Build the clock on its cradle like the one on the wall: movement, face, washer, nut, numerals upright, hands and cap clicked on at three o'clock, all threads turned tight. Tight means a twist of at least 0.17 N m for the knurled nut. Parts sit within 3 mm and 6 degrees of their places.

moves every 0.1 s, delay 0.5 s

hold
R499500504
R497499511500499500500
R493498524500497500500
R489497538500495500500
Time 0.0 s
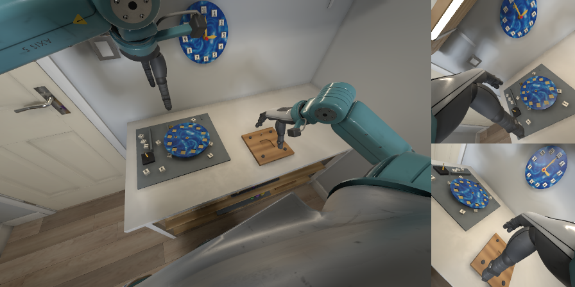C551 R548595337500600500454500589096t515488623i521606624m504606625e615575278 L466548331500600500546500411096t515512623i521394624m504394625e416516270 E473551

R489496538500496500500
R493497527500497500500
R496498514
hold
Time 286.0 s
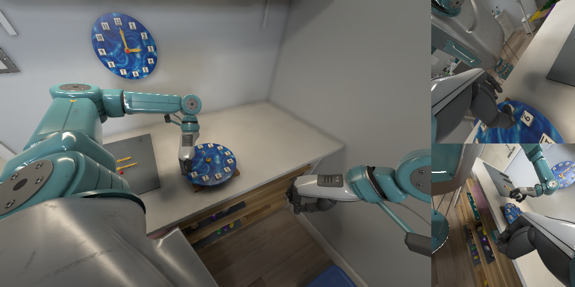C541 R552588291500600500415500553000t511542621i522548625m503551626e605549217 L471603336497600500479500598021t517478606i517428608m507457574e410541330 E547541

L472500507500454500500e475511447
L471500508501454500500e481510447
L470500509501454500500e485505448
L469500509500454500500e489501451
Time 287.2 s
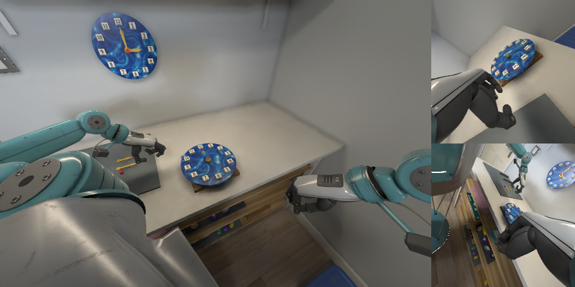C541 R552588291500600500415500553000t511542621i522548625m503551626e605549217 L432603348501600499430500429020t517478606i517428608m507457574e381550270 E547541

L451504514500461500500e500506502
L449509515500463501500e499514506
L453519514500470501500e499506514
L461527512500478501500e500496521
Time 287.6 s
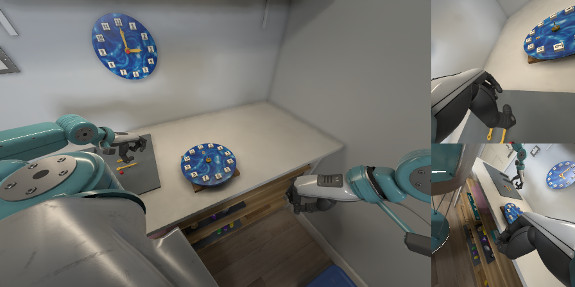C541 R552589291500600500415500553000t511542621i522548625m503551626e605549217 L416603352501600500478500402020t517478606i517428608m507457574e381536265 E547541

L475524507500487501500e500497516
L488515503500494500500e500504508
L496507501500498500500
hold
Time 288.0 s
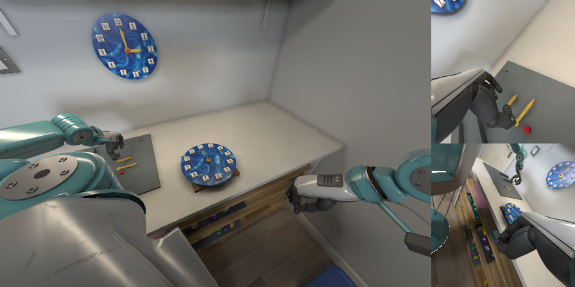C541 R552588291500600500415500553000t511542621i522548625m503551626e605549217 L396607358501600500530500404020t517478606i517428608m507457574e381538268 E547541

hold
hold
hold
L501505500t500495500i500505500
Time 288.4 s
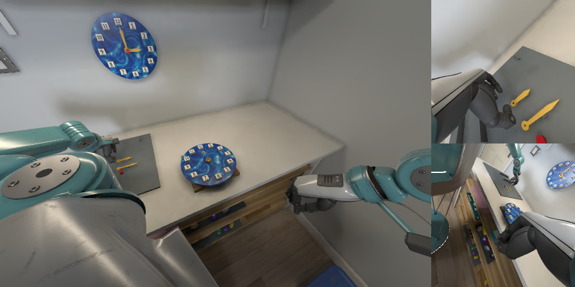C541 R552588291500600500415500553000t511542621i522548625m503551626e605549217 L388614360500600500541500409020t517478606i517428608m507457574e381538272 E547541

L501511500500499500500e500500506
L501515500i501505500e500497509
L500515500i501505500
L500512500t501499500i501505500
L501509500t501499500i501505500
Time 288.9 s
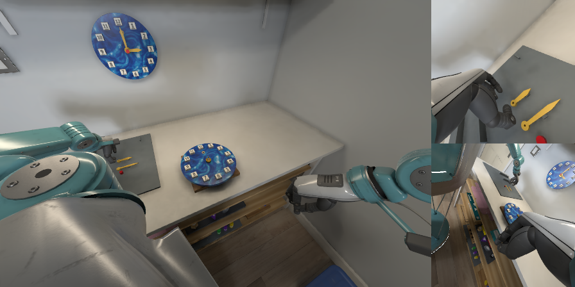C541 R552588291500600500415500553000t511542621i522548625m503551626e605549217 L389614360500600500541500409020t517478606i517428608m507457574e381539272 E547541

L500505500t500497500i500505500
Lt500496500i500505500
Lt500496500i500505500
Lt500496500i500505500
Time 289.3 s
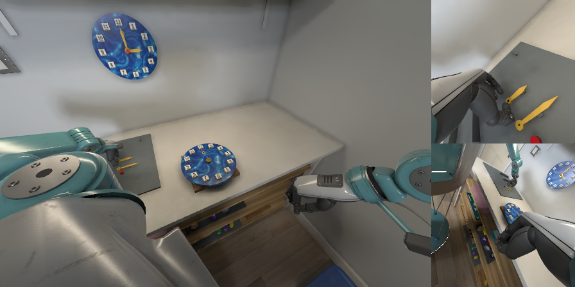C541 R552589291500600500415500553000t511542621i522548625m503551626e605549217 L389620360500600500542500409012t517473607i518435608m507457574e381539275 E547541

Lt500497500i501505500
Lt500500499i500501499
Lt501499498i501503498m500500499
L500500500t501497497i501503497m500500497
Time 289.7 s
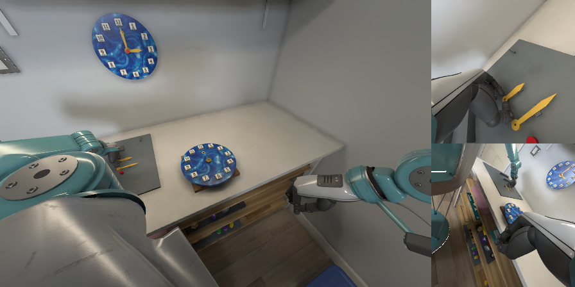C541 R552589291500600500415500553000t511542621i522548625m503551626e605549217 L389622360500600500542500409006t517470607i518441608m507457574e381540275 E547541

L500494500i501503498
L502486500t500495498i501505498m500500497
L511471499i501507497m500500497
L523460499m500500497
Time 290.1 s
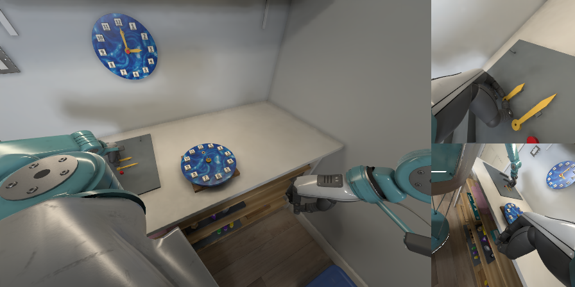C541 R552589291500600500415500553000t511542621i522548625m503551626e605549217 L389622360500600500542500409003t517468607i519443608m507457574e381540276 E547541

L542462498
L557472497t499495497i501507496m500500497
L566485497e502506526
L569495497e505511539
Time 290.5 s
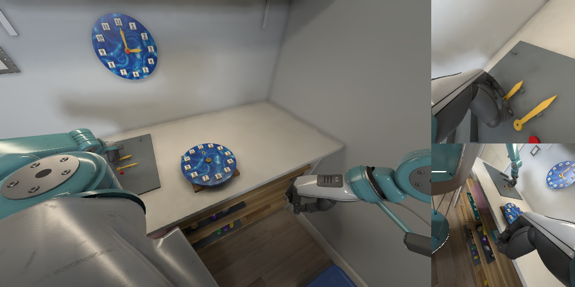C541 R552589291500600500415501553000t511542621i522548625m503551626e605549217 L391615360500600500542500409002t519467606i519443609m507456571e381536274 E547541

L569499497m500500497e511512551
L569500497e517512559
L569500497
L569500496m500499498
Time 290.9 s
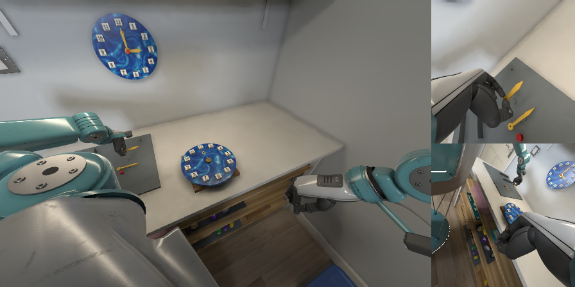C541 R552589291500600500415500553000t511542621i522548625m503551626e605549217 L409603359500600500542500409002t518467607i519443609m507456568e382533280 E547541

L569500497
L569500497
L569500497
L567500496
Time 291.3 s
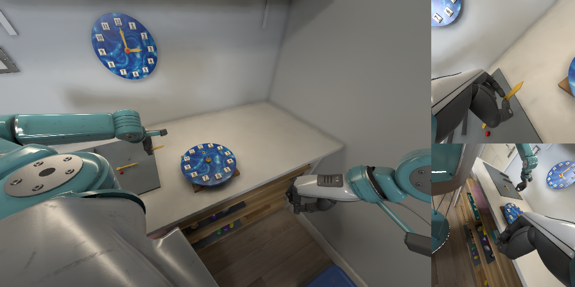C541 R552588291500600500415501553000t511542621i522548625m503551626e605549217 L439602358500600501542500409002t518467607i518443609m507456565e389538304 E547541

L556500497e558502534
L541500498e545498521
L523502499
L509505499
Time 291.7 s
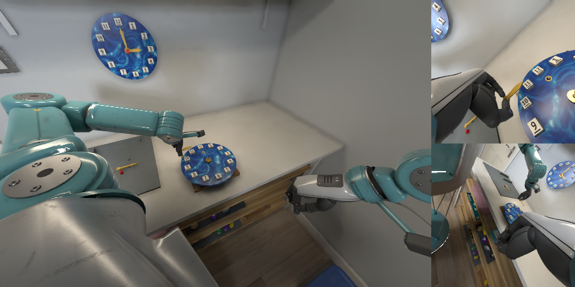C541 R552588291500600500415501553000t511542621i522548625m503551626e605549217 L469602356500600500542500409003t518467607i518443609m507455563e411541331 E547541

L501505500
L500502500
hold
hold
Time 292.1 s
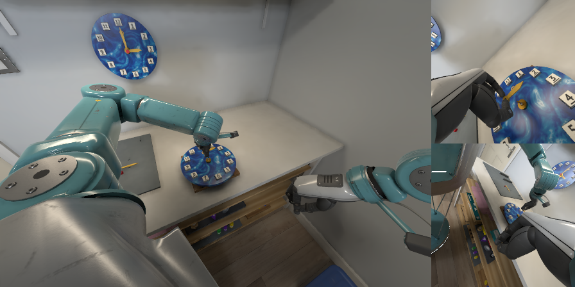C541 R552588291500600500415501553000t511542621i522548625m503551626e605549217 L491603355500600500542500409003t518467607i518443609m507455563e431542342 E547541

hold
L500501500501502500500
L500503500501505500500
L499504500501507500500
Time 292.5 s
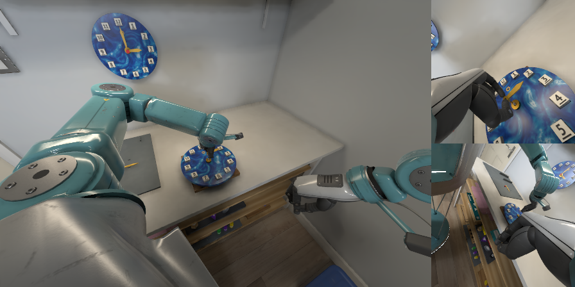C541 R552588291500600500415500553000t511542621i522548625m503551626e605549217 L491604355500600500542500409003t518467607i518443609m507455563e431542342 E547541

L499504500502507500500
L499503500502505500500
L500502500
hold
L500501500
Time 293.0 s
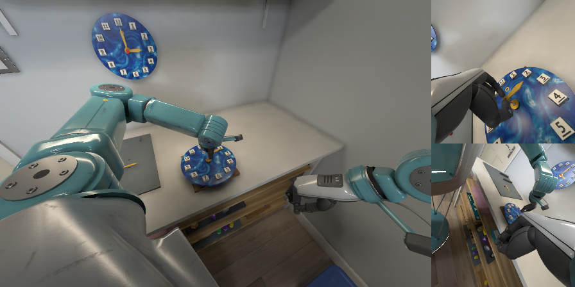C541 R552588291500600500415500553000t511542621i522548625m503551626e605549217 L491605355500600501536501407003t518467607i518443609m507455563e430543341 E547541

hold
hold
hold
L500503501
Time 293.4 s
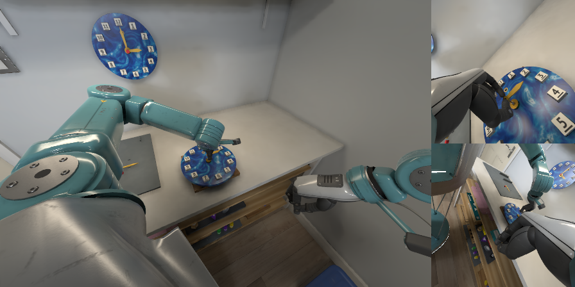C541 R552588291500600500415500553000t511542621i522548625m503551626e605549217 L491606355500600503532503405003t518467607i518443609m507455563e429543341 E547541

L500506501500500499500
L500508500
L500508500
L500508500499499500500
L500508500
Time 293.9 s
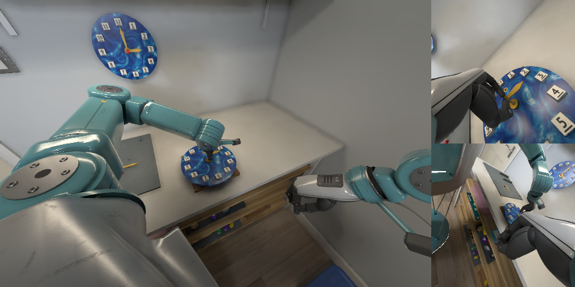C541 R552588291500600500415500553000t511542621i522548625m503551626e605549217 L491607355500600503532503405003t518467607i518443609m507455563e429543341 E547541

L500506500500500500500
L500504500
hold
hold
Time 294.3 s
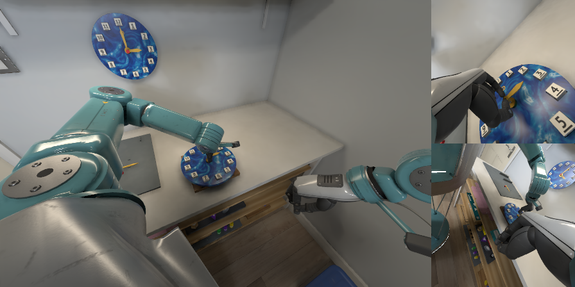C541 R552588291500600500415500553000t511542621i522548625m503551626e605549217 L491610355501600503533502406003t518467607i518443609m507455563e429544341 E547541

hold
hold
hold
L500501500
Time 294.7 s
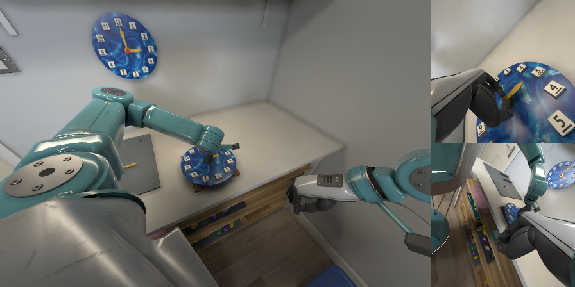C541 R552588291500600500415500553000t511542621i522548625m503551626e605549217 L491612355501600503533502406003t518467607i518443609m507455563e430545341 E547541

L500503501500500501500
L500505500
L500509500
L499513500
L499516500
L499517501
L499518501
hold
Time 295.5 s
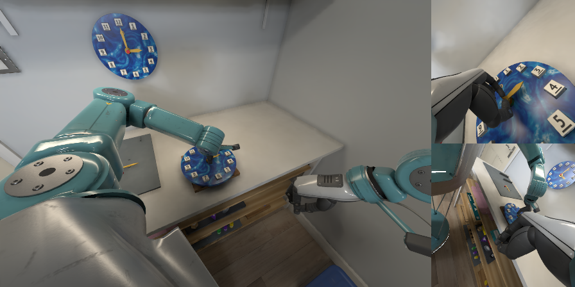C541 R552588291500600500415500553000t511542621i522548625m503551626e605549218 L491612356500600503533503406003t518467606i518442608m507455563e430545342 E547541

hold
L499506501
L499501501
L499497501
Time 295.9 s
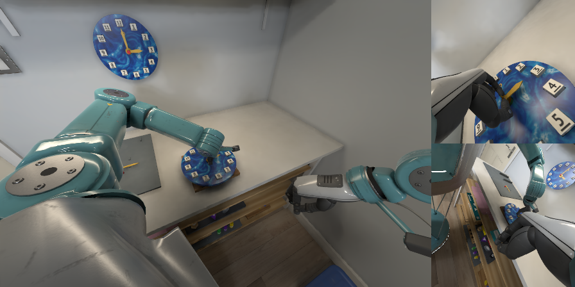C541 R552589291500600500415500553000t511542621i522548625m503551626e605549218 L491614356501600504533503406003t517467605i518441607m507455563e431546342 E547541

L500495500500500501500
L500496501
hold
R500500500
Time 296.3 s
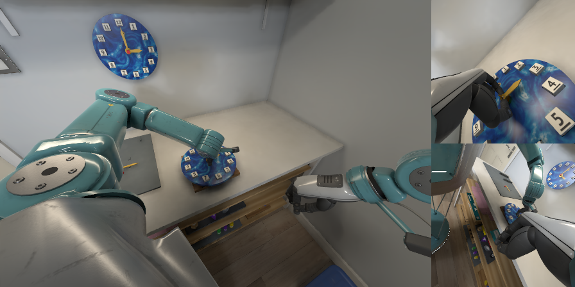C541 R552588291500600500415500553000t511542621i522548625m503551626e605549217 L491614355500600503533502406002t517466605i519443607m507455563e430546342 E547541

hold
hold
hold
hold
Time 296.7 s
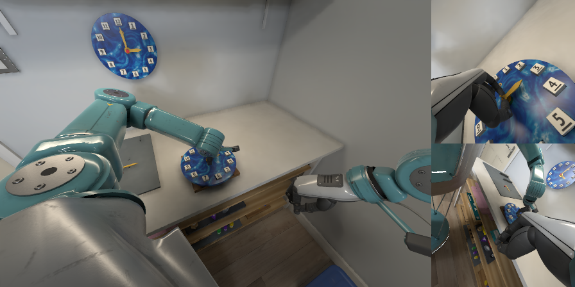C541 R552588291500600500415500553000t511542621i522548625m503551626e605549217 L491614355499600503533503406003t517467607i519443608m507455563e430546341 E547541

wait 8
Lt500497498i500503498
L500499499500501500500t499500500i500501500
Lt500501500i500499500
L500499500t500502500i500498500
L500498500t500503499i500498499
L499495500t500503500i500497499
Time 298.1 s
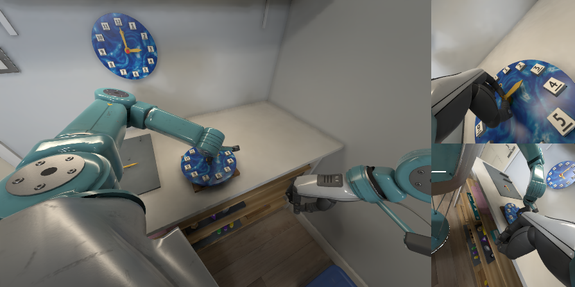C541 R552588291500600500415500553000t511542621i522548625m503551626e605549217 L491613355499600503533503405003t517467607i518443608m507455563e430546341 E547541

L497484501t500506499i499492499m500501504
L491474504t500503500i499493500m500500506
L476477511t500501499m500500507
L459486518499499500500m499500506
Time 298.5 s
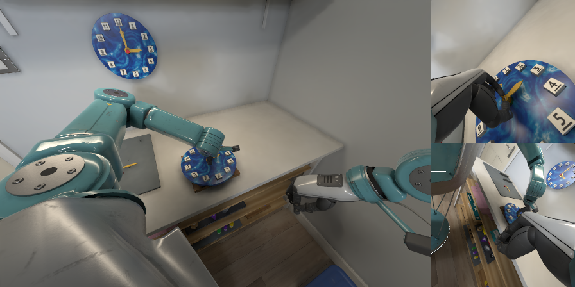C541 R552588291500600500415500553000t511542621i522548625m503551626e605549217 L491613355499600503532503405006t517469607i518441608m507455563e430546341 E547541

L444494520499498500500m499501505
L435498518
L431500512500498500500m500500502e444498447
L429500506500498500500e452500441
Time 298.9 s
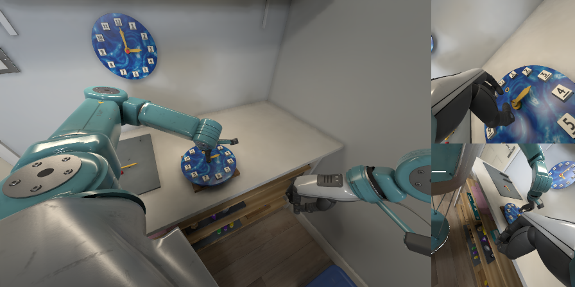C541 R552588291500600500415500553000t511542621i522548625m503551626e605549217 L484604359500600503532503405013t517473607i517434608m507456569e423543338 E547541

L429501499499498500500e457497436
L429500493499498500500m500500501e466494434
L430499488500498500500e474492433
L431500483500498500500e482491433
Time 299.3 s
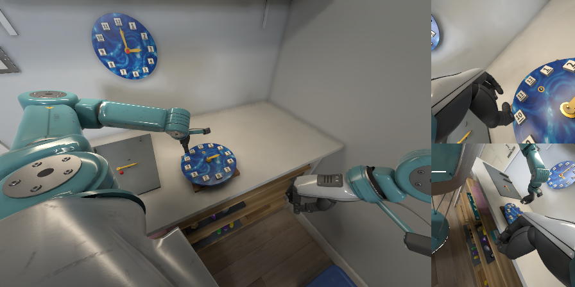C541 R552588291500600500415500553000t511542621i522548625m503551626e605549217 L460603365499600502534502406013t517473606i517433608m506457573e399541320 E547541

L432503479500498500500e489489435
L435507476500498500500e495489441
L443517475499498500500e500484458
L453526477e503477479
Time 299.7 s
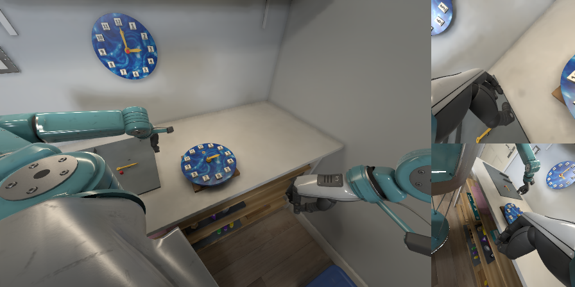C541 R552588291500600500415500553000t511542621i522548625m503551626e605549217 L429603363500600501537501407013t517473606i517433608m506457574e384539292 E547541

L471524486e502482495
L487515493e501493502
L497508498e500499502
Le500500501
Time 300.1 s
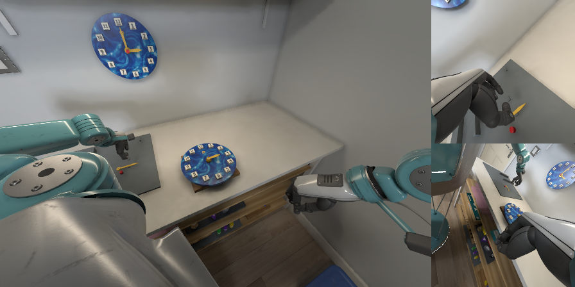C541 R552588291500600500415500553000t511542621i522548625m503551626e605549218 L400608352500600500539500408013t517473606i517433608m506457574e381533268 E547541

hold
hold
hold
L500505500500498500500e500503504
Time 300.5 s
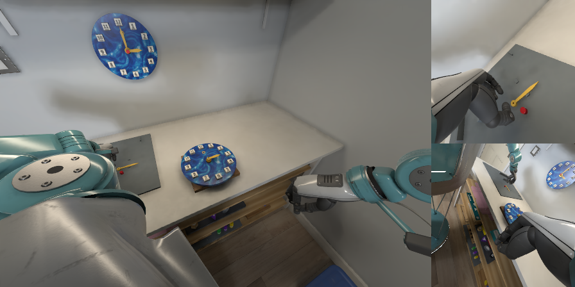C541 R552588291500600500415500553000t511542621i522548625m503551626e605549217 L394614349500600500539500408013t517473606i517433608m506457574e382528267 E547541

L500511501e499505506
L501514501501498500500e499504509
L501515500501498500500e500502512
L500512500e500501510
L500508500e500501507
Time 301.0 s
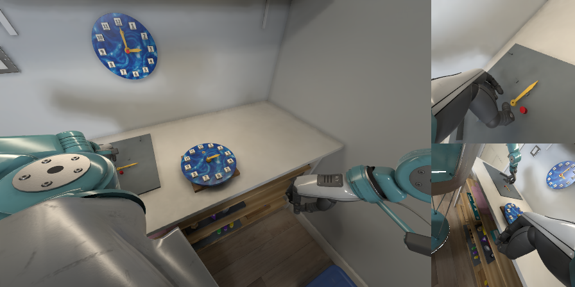C541 R552588291500600500415500553000t511542621i522548625m503551626e605549217 L394614349500600500540500408013t517473606i517433608m506457574e382529267 E547541

L500504500
hold
hold
Lt501497500i501503500
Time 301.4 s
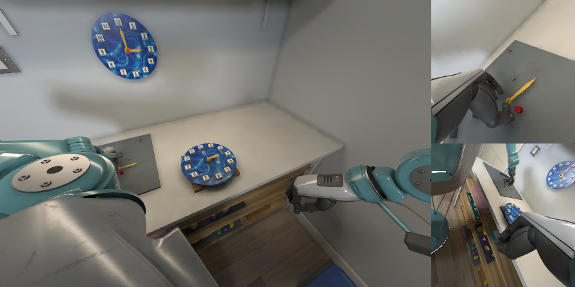C541 R552588291500600500415500553000t511542621i522548625m503551626e605549217 L394621349500600501542500409013t517473606i517433608m506457574e381530271 E547541

Lt501495500i501505500
Li501505500
Li500505500
Li500505500
Lt500499500i500505500
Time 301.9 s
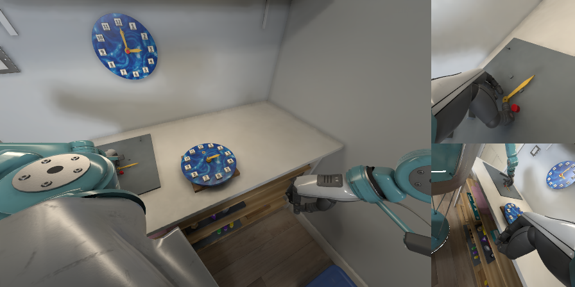C541 R552589291500600500415500553000t511542621i522548625m503551626e605549217 L394622349500600501543501410013t517473606i517433608m506457574e381530272 E547541

Lt500498500i501505500
Lt500497500i501505500
Lt500500499i500501499
Lt500498498i500503497m500500499
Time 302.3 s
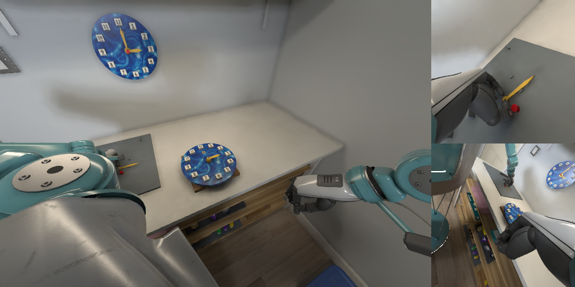C541 R552589291500600500415500553000t511542621i522548625m503551626e605549217 L394622349500600501543500410004t518468606i518440608m506457574e381530272 E547541

Lt501496497i501505496m500500497
Lt501494497
L500499500i501506497m500500497
L500494500t500495497m500500497
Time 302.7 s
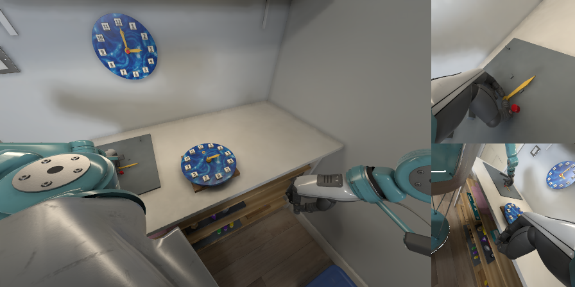C541 R552589291500600500415500553000t511542621i522548625m503551626e605549217 L394622349500600501543501410002t518467607i519443609m506457574e381530272 E547541

L500486500m500500497e504481505
L502472502500504500500m500500497e508464505
L507461504499510500500
L515462509500522500500m500500497
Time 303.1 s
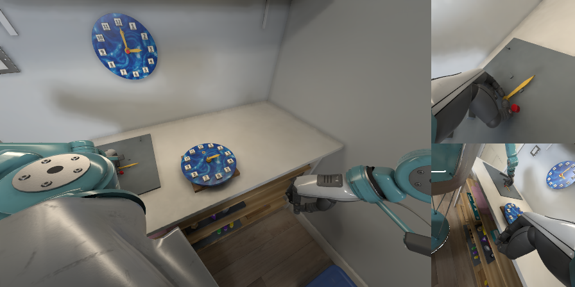C541 R552589291500600500415500553000t511542621i522548625m503551626e605549217 L394622349500600501543500410002t518467606i519442608m506457572e381530272 E547541

L524472514500533500500
L528485516500541500500
L531495517500545500500m500500497
L532499516500546499500
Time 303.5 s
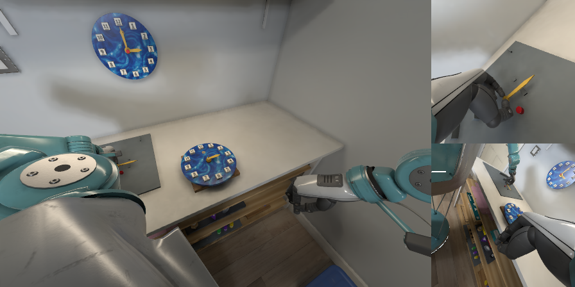C541 R552588291500600500415501553000t511542621i522548625m503551626e605549217 L395613350500600500539500408002t518467606i518442608m506457568e385516273 E547541

L533500514500546499500
L533500512500546499500m500499499
L533501510500546499500e514507536
L533501509500546499500e512512533
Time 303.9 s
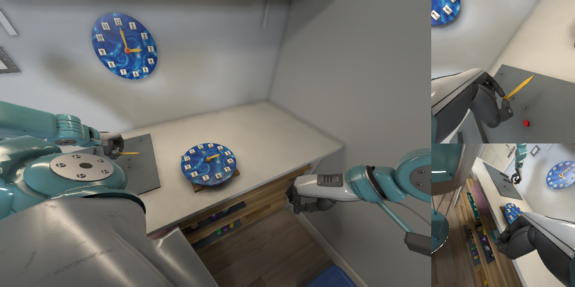C541 R552588291500600500415501553000t511542621i522548625m503551626e605549217 L407602356499600500480500402002t518467606i518442608m506457565e394500287 E547541

L533500508500546500500e513514531
L534500507500546500500
L534499506499546500500
L533500504499546500500
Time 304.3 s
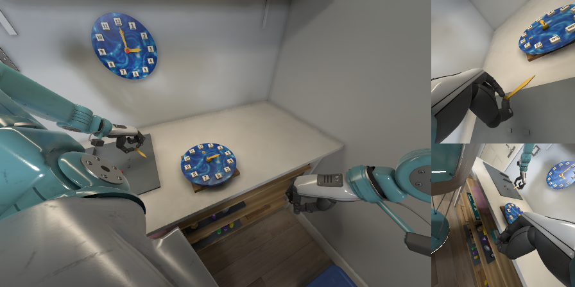C541 R552588291500600500415501553000t511542621i522548625m503551626e605548217 L419602361500600500428500431003t518467606i518442608m506456563e403499305 E547541

L533500502500546500500
L534500501500546499500
L534499501500546499500e519522525
L534499500500545500500e523520524
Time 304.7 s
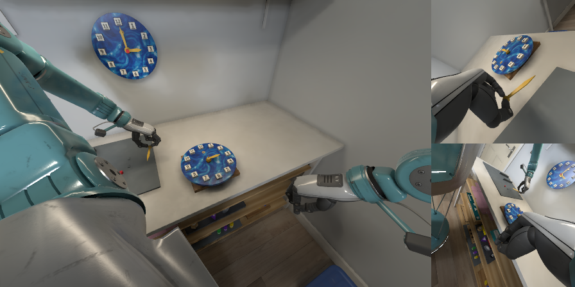C541 R552588291500600500415501553000t511542621i522548625m503551626e605548217 L435602365500600500400500502003t518467606i518442608m506456563e409505319 E547541

L534499498500544500500e530514523
L534499496500545499500e536507521
L535499495500546499500
L536500493500546499500
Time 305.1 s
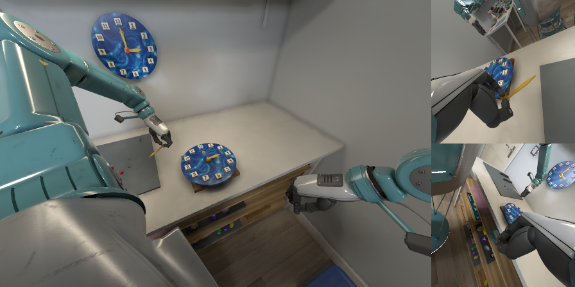C541 R552588291500600500415501553000t511542621i522548625m503551626e605548217 L448603365500600500419500558003t518467606i518442608m506456563e416515330 E547541

L536501492500545500500
L535500490500545500500
L534499489500546500500
L534499488500546499500e539491499
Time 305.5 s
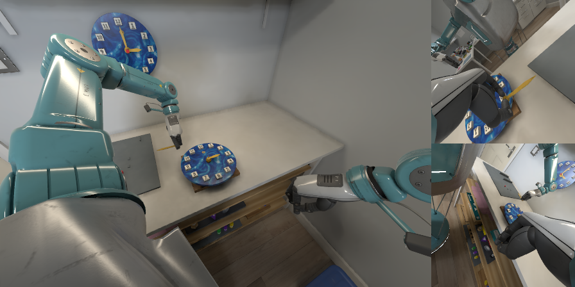C541 R552588291500600500415501553000t511542621i522548625m503551626e605548217 L462602364500600500473500596003t518467606i518442608m506456563e431518339 E547541

L534500487500544499500e530497499
L528500488500536500500e520504501
L520500491500527500500e513504501
L511502495500516499500e508501500
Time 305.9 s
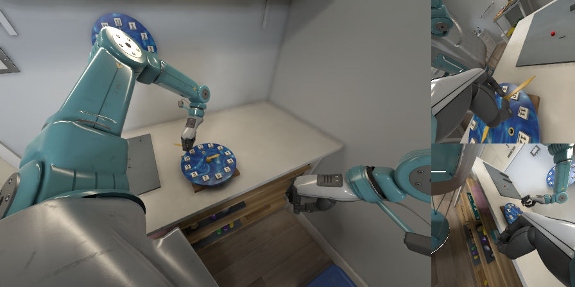C541 R552588291500600500415501553000t511542621i522548625m503551626e605549217 L477602361499600500541500591003t518467606i518442608m506456563e453514342 E547541

L505505498500506499500e505501500
L501505500e501503501
hold
hold
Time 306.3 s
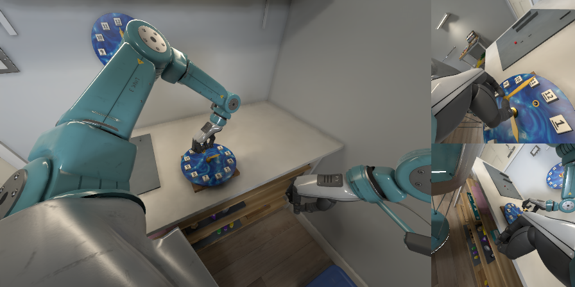C541 R552588291500600500415501553000t511542621i522548625m503551626e605549217 L491603355499600500587501549003t518467606i518442608m506456563e462514342 E547541

hold
hold
L501503500500499501500
L501506499500498502500
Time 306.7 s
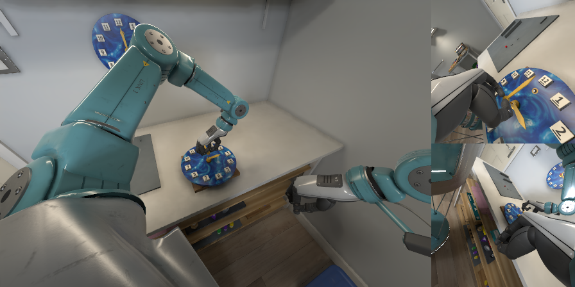C541 R552589291500600500415500553000t511542621i522548625m503551626e605549217 L492604355500600500590500544003t518467606i518442608m506456563e464515342 E547541

L501508499500498502500
L501508499500498502500
L501508499
L500508500
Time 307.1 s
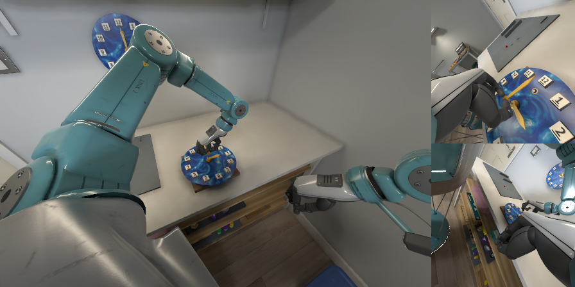C541 R552589291500600500415500553000t511542621i522548625m503551626e605549217 L492605355500600500589500545003t518467606i518442608m506456563e464516342 E547541

L500506500
L500504500
Lt499496498m500499500
hold
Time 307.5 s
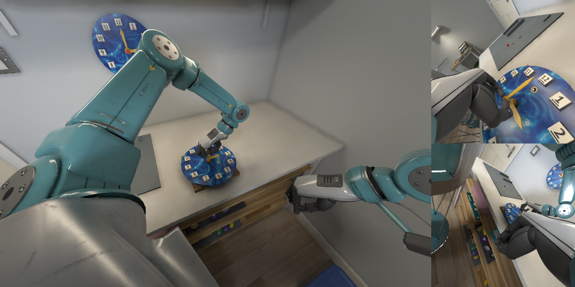C541 R552589291500600500415500553000t511542621i522548625m503551626e605549217 L492608354497600500588503547003t518467606i518442608m506456563e467518342 E547541

hold
hold
hold
L500501500500498499500
